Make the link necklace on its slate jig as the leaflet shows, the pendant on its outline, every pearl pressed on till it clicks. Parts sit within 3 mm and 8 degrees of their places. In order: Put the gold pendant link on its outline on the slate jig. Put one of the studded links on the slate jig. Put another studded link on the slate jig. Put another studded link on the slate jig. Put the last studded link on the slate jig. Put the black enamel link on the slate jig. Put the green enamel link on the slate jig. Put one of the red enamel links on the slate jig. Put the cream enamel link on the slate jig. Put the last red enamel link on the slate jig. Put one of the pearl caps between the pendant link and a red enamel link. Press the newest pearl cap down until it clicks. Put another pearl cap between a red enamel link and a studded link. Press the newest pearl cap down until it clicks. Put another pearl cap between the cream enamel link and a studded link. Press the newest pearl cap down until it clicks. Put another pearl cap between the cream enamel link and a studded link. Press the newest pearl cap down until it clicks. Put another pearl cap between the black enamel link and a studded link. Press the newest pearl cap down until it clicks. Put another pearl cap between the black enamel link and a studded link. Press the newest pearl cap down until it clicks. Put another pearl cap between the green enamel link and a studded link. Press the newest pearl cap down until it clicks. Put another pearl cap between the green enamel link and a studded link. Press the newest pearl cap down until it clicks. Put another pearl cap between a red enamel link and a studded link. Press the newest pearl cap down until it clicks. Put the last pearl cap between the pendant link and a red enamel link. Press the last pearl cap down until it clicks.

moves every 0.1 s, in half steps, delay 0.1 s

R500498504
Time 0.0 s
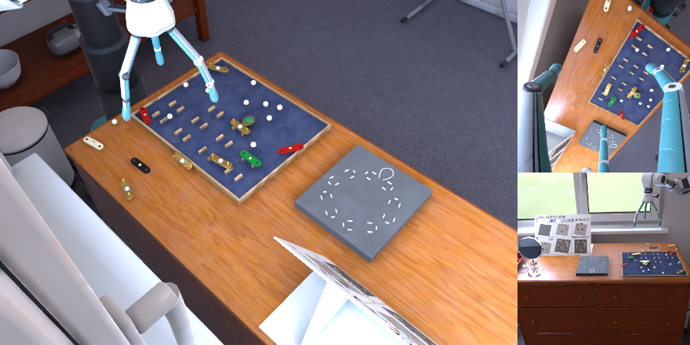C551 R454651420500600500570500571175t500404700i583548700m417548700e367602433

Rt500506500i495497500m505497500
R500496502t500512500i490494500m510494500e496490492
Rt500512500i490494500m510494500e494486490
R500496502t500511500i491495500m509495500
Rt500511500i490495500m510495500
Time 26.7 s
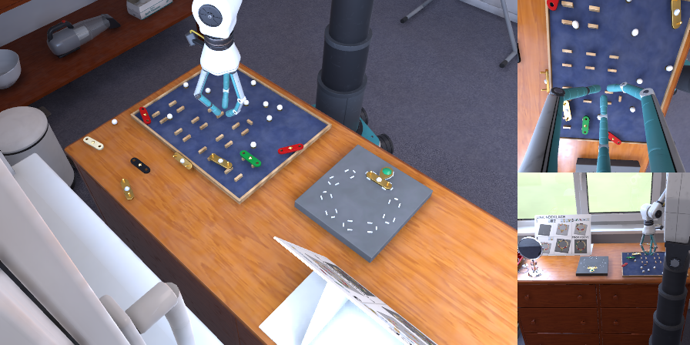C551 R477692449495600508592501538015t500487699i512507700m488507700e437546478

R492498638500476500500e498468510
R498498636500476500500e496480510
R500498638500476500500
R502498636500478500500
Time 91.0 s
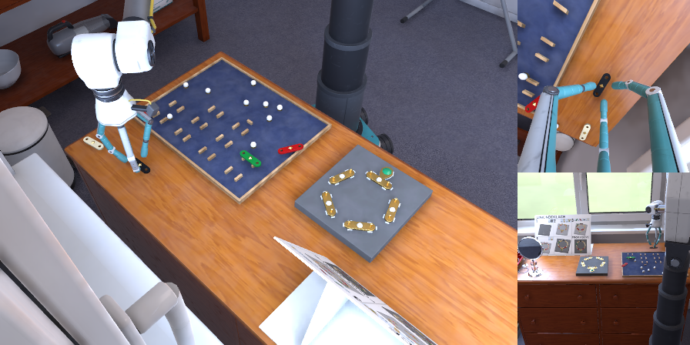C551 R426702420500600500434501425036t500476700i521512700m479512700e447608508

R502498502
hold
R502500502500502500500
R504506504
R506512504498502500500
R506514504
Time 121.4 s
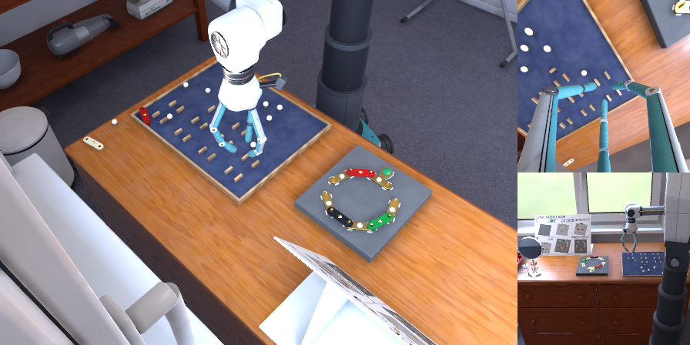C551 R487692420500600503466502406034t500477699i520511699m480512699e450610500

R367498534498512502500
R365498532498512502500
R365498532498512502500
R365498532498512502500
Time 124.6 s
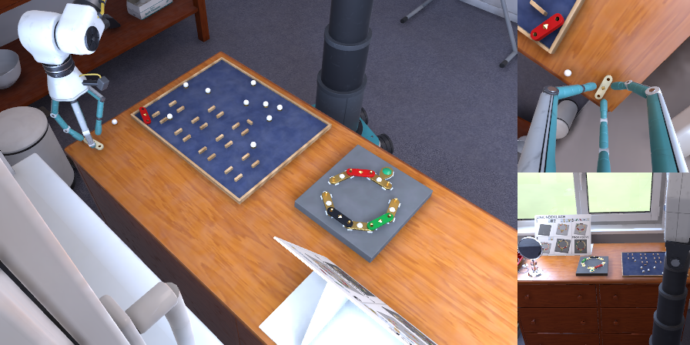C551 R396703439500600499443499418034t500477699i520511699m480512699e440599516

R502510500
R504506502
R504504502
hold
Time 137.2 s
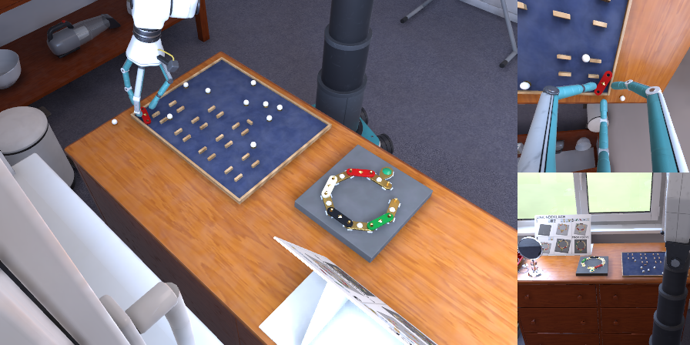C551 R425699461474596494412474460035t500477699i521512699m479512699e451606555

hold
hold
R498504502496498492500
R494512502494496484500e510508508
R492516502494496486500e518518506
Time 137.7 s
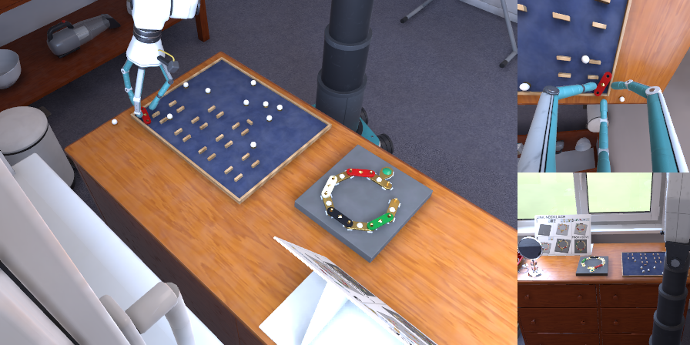C551 R425699461475596494412474460035t500477699i521512699m479512699e451606555

R496516498e520526500
R498512498e514522494
R500508498
hold
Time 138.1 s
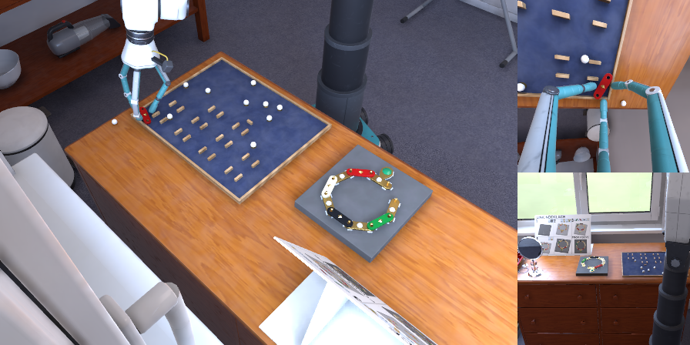C551 R424703461482598490411479459035t500477699i521512699m479512699e454609556

hold
hold
Rt500503500i498499500m502499500
Rt500505500i496498500m504498500
hold
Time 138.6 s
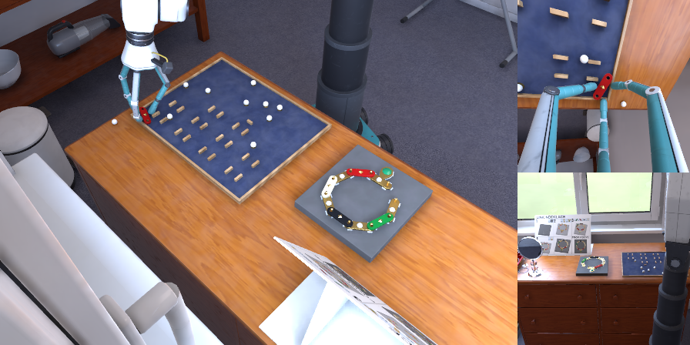C551 R424703461482598490411479459032t500479699i520511699m480511699e454610556

Rt500505500i496498500m504498500
Rt500505500i496498500m504498500
Rt500499500i496498500m499500500
Rt500502499i499499499m502498499
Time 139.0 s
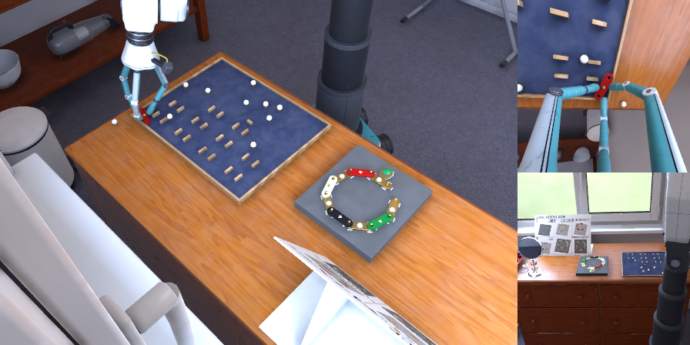C551 R424703461482598490411479459023t500483700i515509699m484510700e454610556

Rt500507498i495496498m507495498
Rt500509497i494496497m509494497
Rt500506498i493496498
Rt500505499m505496499
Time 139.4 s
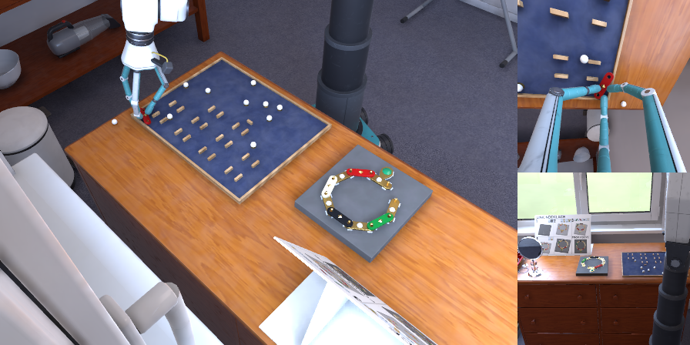C551 R424703461482598490411479459014t500487698i511507698m489507698e454610556

Rm504497499
hold
hold
R504478500
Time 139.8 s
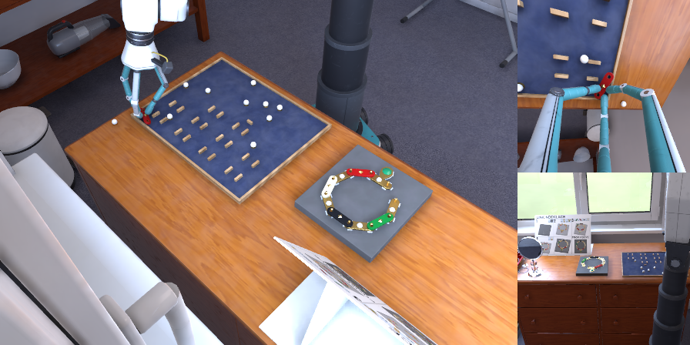C551 R424703461482598490411479459012t500487699i509507697m490507698e454610556

R510456498500500498500
R530432488502502496500
R554420475504504492500
R581428461506504490500
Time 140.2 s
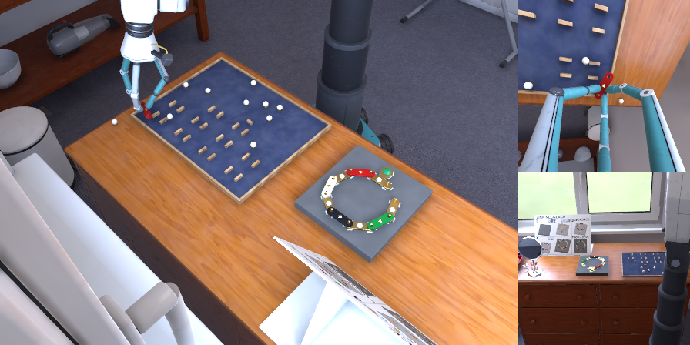C551 R427696460483598490411481459011t500487699i508507697m490507698e454608556

R601444450508506488500e485510442
R617464444508506488500
R623478440508506488500
R625488440508506486500
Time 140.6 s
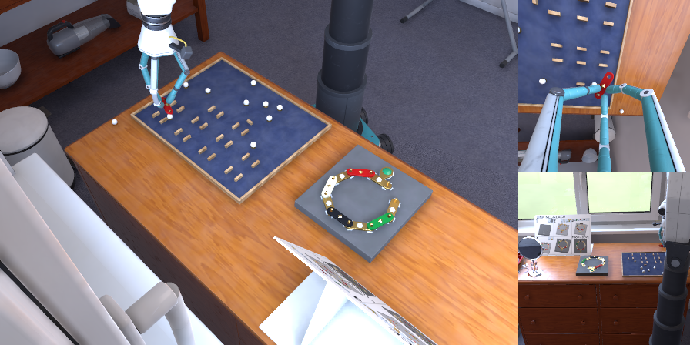C551 R441687453488599494409487461011t500487699i508507697m491507698e452610549

R625492440508506486500
R625496442508506486500
R625496440508506486500e519534410
R625498440506506486500e523534410
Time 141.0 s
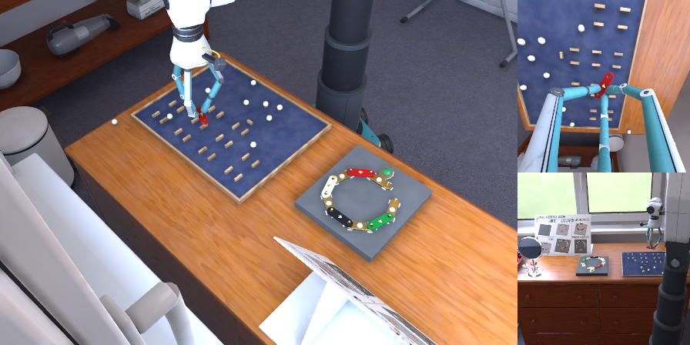C551 R465686442497600499407497465011t500487699i508507697m491507698e454616535

R623498440506506486500e531534409
R623498442506506484500e539536411
R625496440506506484500e530520407
R625496442506506484500e522508406
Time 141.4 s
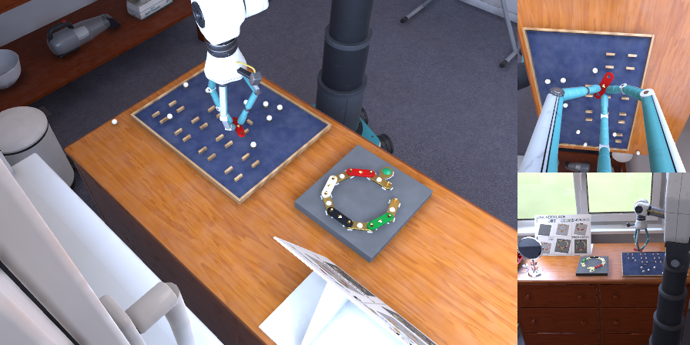C551 R484686433504600503405505468011t500487699i508507697m491507698e459622519

R623496442506506484500e531508409
R623498442506508484500e549518415
R625496442504508484500
R625496442504508484500
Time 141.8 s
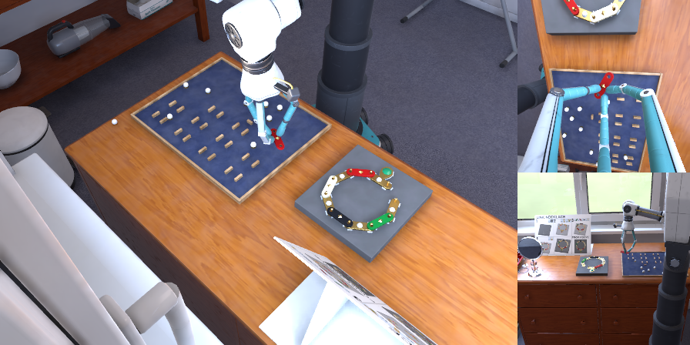C551 R506686422513599506405514472011t500487699i508507697m491507698e465625504

R625496444504506486500
R623498444504506486500
R625498444504506486500
R623498444504506486500
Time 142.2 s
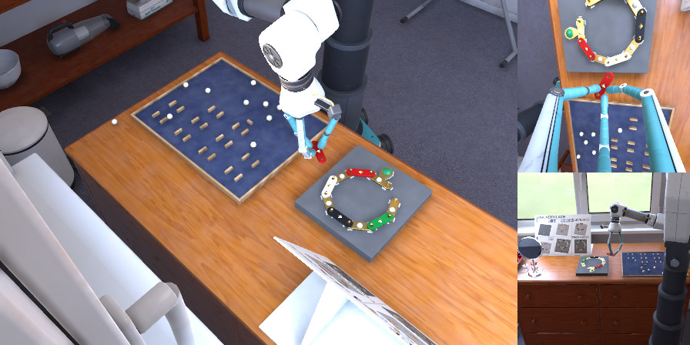C551 R530686411523597509406524477011t500487699i508507697m491507698e478629490

R623496444504506486500
R623500444502506486500
R621508446502506486500
R605524454502506488500
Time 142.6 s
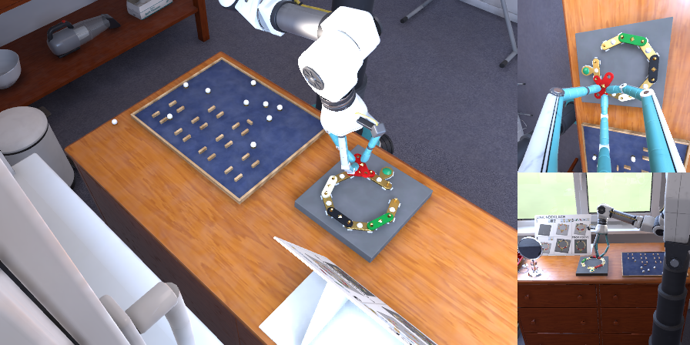C551 R549686402530595511407531480011t500487699i508507697m491507698e493631479

R583540463502504490500
R554546477500504492500
R526542490
R510528500
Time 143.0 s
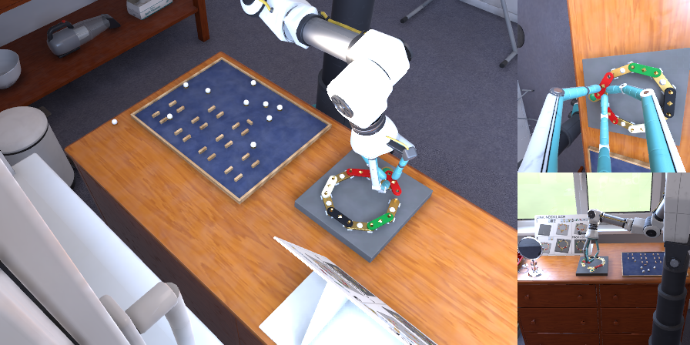C551 R566693395536592512409538484011t500487699i508507697m491507698e506631472

hold
hold
R500500502
hold
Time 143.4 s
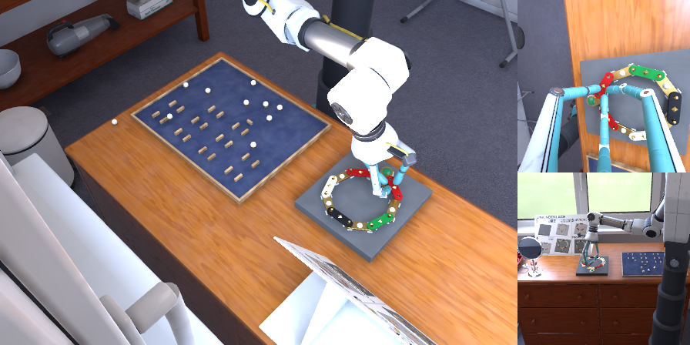C551 R566696394537592511409538484011t500487699i508507697m491507698e507631473

hold
R498504506500500496500
R496510506502500494500
R496512506
R498510504
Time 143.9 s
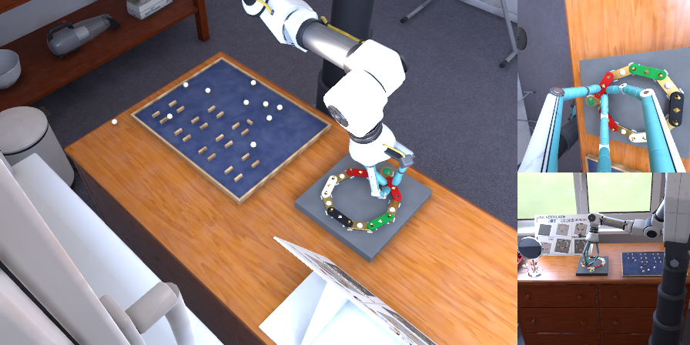C551 R566698395539591511410540484011t500487699i508507697m491507698e506632474

R500510504
R502510504t500504499i497497499m503497499
R502510504
Rt500502500i499498500m501498500
